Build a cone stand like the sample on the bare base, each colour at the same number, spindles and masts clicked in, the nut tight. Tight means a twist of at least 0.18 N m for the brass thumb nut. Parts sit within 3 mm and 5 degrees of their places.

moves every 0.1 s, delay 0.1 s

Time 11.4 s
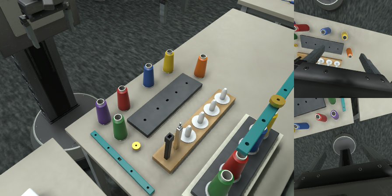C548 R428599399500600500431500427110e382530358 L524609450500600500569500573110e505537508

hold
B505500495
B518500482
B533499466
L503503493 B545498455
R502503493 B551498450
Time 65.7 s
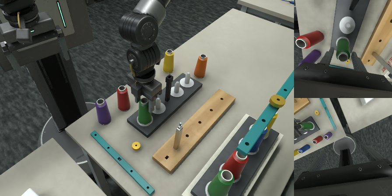C548 R431599366500600500418500443110e377530336 L497653376500600500574500432056e524556424

hold
L500490500
L500481500
L499471500
L497468503500500500504
L488474512
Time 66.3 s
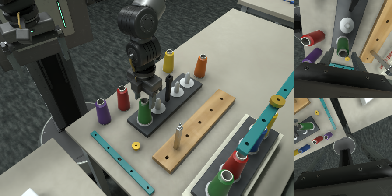C548 R431599366500600500418500443110e377530336 L497647376500600500574500432056e524553426

L477485522e498485510
L468496530e499489507
L464502533e499493503
L465508533e498499497
L469512529e497502493
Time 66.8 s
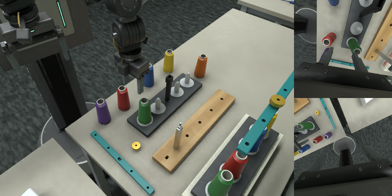C548 R431599366500600500418500443110e377530336 L486640387500600500574499433060e523546430

L478515520
L487514511
L494509505
L498504502
hold
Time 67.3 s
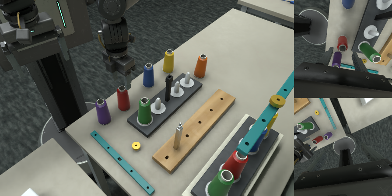C548 R431599366500600500418500443110e377530336 L476646397500600500574500433060e521548426

hold
L500508500
L500517501
L500525501
L500527500
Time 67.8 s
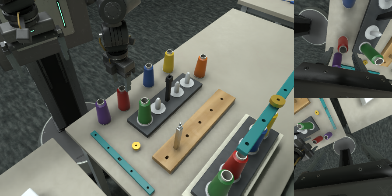C548 R431599366500600500418500443110e377530336 L476650397500600500574500433060e522551424

L500523500
L500515500
L500507501
hold
hold
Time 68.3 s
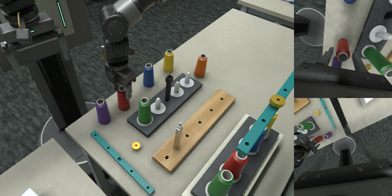C548 R431599366500600500418500443110e377530336 L476659397500600500574500433060e523559420

L500500500500499500469
hold
hold
hold
hold
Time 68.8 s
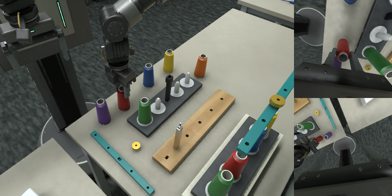C548 R431599366500600500418500443110e377530336 L476659397500600500574500433041e523559420

hold
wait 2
L500491500
L501480500e498481509
L504466502e499470519
L508458505e503467528
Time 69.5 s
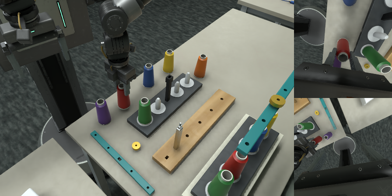C548 R431599366500600500418500443110e377530336 L476654397500600500574500433040e522556422

L518459511e510472539
L529467516e515480546
L540477517e520491550
L545485512e519499545
L546490498e514503531
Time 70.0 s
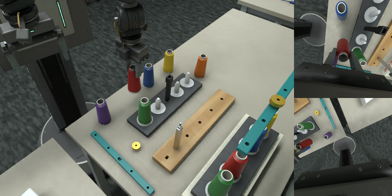C548 R431599366500600500418500443110e377530336 L490638403500600500574500433040e528544441

L541491482e506502512
L536494470e500502496
L530499466e497503486
L520506474
L511510485
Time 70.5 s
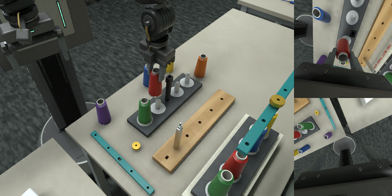C548 R431599366500600500418500443110e377530336 L508635392499600501574501433040e531546447

L504508494
hold
L499500499
hold
hold
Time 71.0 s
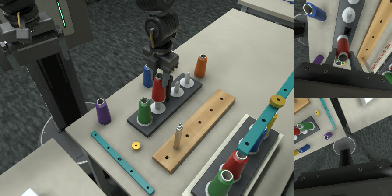C548 R431599366500600500418500443110e377530336 L510638390500600500574500433040e531548444

hold
L500507500
L500514501
L500522501
L500525501
